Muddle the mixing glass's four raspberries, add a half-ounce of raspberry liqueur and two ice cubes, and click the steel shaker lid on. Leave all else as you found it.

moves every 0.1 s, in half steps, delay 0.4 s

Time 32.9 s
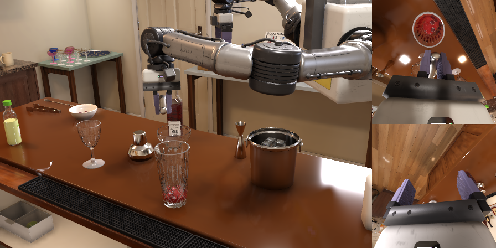C521 R535580683500600500516500401094e597538735 L482595518501598482400500493018e545557475

hold
hold
hold
hold
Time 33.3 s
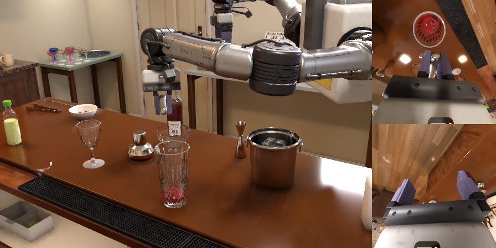C521 R535580683500600500515500401094e597538735 L482595518501598482400500493018e545557475

hold
hold
hold
hold
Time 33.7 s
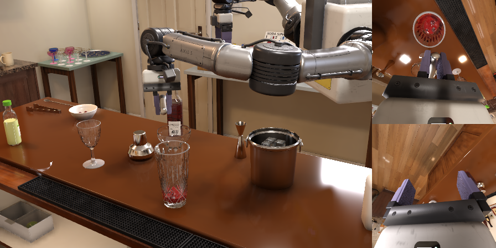C521 R535580683500600500516500401094e597538735 L482595518501598482400500493018e545557475

hold
hold
hold
hold
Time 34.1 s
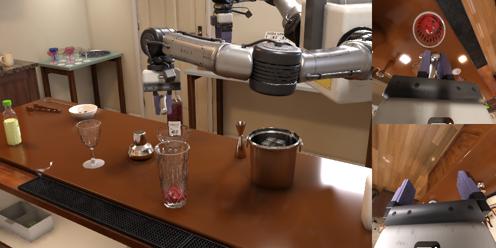C521 R535580683500600500516500401094e597538735 L482595518501598482400500493018e545557475

hold
hold
hold
hold
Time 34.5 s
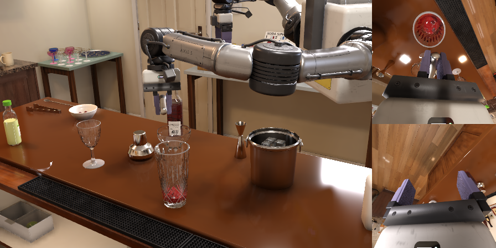C521 R535580683500600500516500401094e597538735 L482595518501598482400500493018e545557475

hold
hold
hold
hold
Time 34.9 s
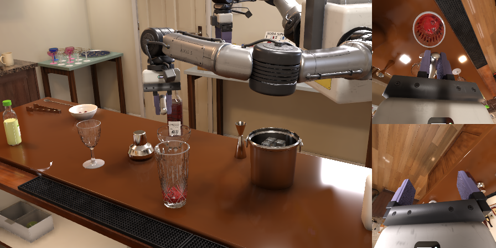C521 R535580683500600500516500401094e597538735 L482595518501598482400500493018e545557475

hold
hold
hold
hold
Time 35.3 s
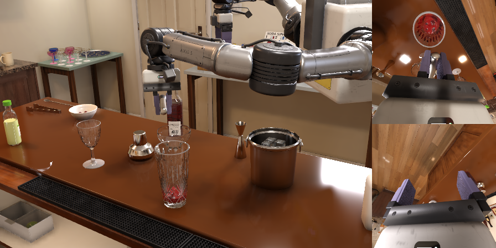C521 R535580683500600500516500401094e597538735 L482595518501598482400500493018e545557475

hold
hold
hold
hold
